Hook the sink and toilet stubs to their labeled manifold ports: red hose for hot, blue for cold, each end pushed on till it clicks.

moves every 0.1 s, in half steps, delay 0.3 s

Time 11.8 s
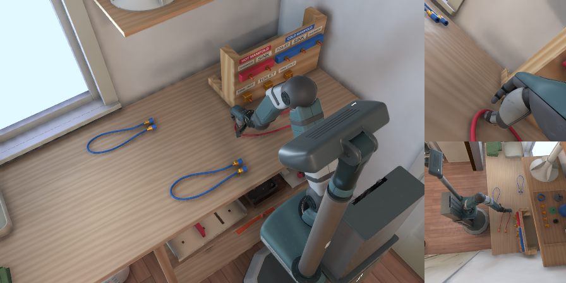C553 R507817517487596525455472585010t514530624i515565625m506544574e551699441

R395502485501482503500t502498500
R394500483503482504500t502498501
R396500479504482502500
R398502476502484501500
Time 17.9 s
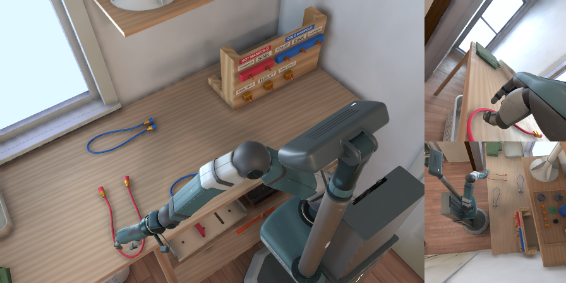C553 R410809377468595497406468491011t515528624i516565625m506544574e515706390

R559498594501518494500
R558500596499520493500
R557502598499520493500
R557504598499520493500
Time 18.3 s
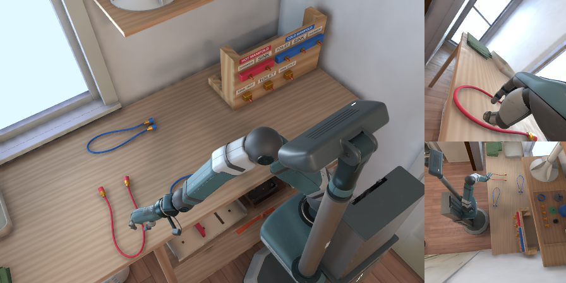C553 R422807394470595501405470501011t515528624i516565625m506544574e523699396

R558504596499522493500
R558504596498522495500
R556504595498522495500
R548510581500518496500
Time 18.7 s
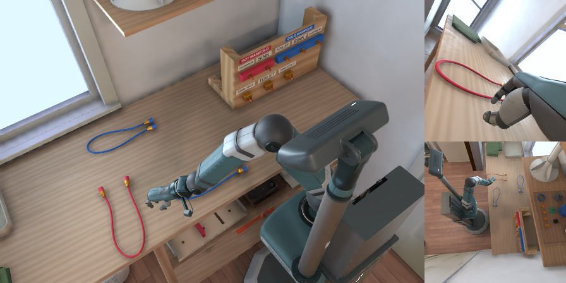C553 R436807417475597504405475517011t515528624i516565625m506544574e531694404

R539516563500514496500
R522516539500508496500
R510512519
hold
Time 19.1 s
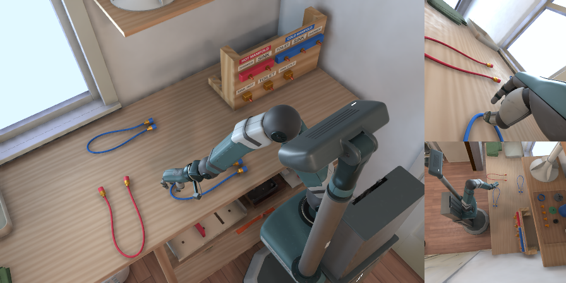C553 R447809434479598507408478531011t515528624i516565625m506544574e535693409

R501502503
hold
hold
R500516500499500502500
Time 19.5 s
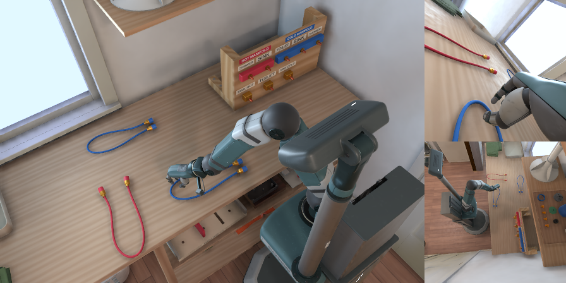C553 R449811438481598507408480534011t515528624i516565625m506544574e534693410

R500532500
R500532500
R504522500500500500500
R519512499497500496500
R533504497497502489500
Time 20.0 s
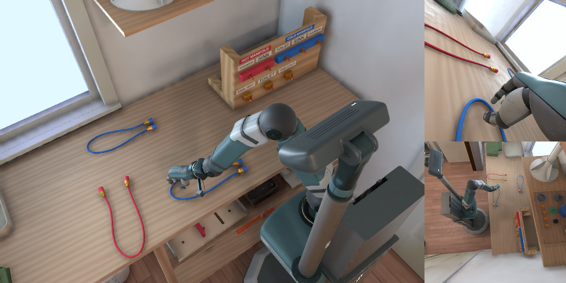C553 R449814438481598507408479534011t515528624i516565625m506544574e532695411

R554502497495504484500
R574502496492506480500
R591502494492508477500
R599500496491508475500
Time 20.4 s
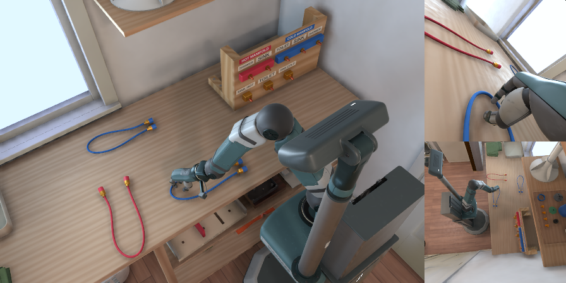C553 R453818437484599506408483535010t515529624i516565625m506544574e531695412

R603498502487512473500
R601496510485514472500
R593496526487518473500
R580496545488522476500
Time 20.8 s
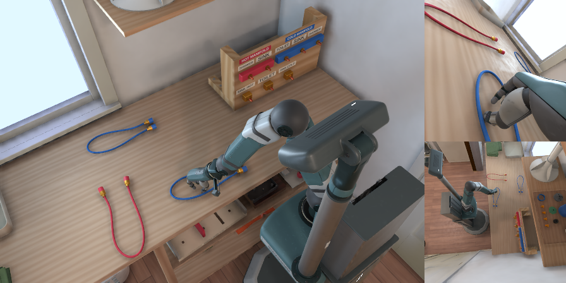C553 R475818436503600499409503541010t515529624i516565625m506544574e544688409

R571498562490526484500
R564498576496528491500
R554500587502528501500
R543502595509528509500
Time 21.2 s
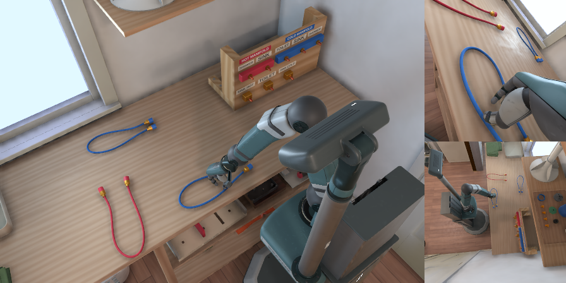C553 R492817440518598489417521551010t515529624i516564625m506544574e551686410

R529502599515526515500
R514502602520522517500
R497504605524516519500
R484504607524514519500
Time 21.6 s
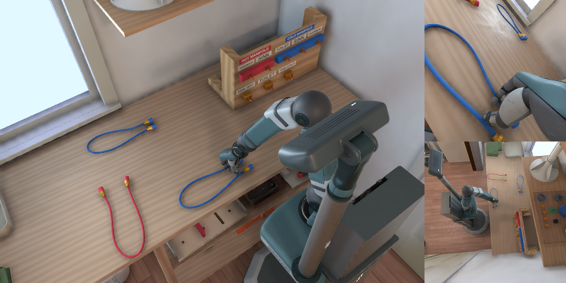C553 R504817459513598486430519569010t515529624i516564625m506544574e554687416

R477502608523512517500
R473498608523508517500
R469496601525508518500
R468496596526506518500
